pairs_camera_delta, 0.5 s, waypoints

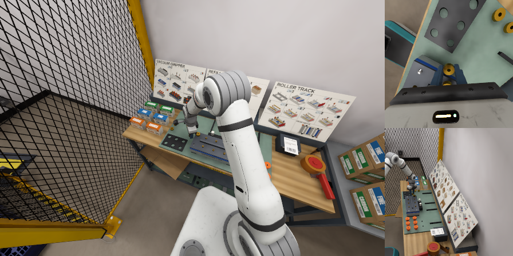R -11 45 855, 0 62 79, -26 -76 60, 27. Base. Camera 1573, 0 -62 -79

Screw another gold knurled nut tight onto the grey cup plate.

position x=+4 y=-14 z=-59 rotation rx=-0.3 ry=-13.2 rz=-16.7 grip=-26 | base forward=+0 left=+0 turn_left=+0.0
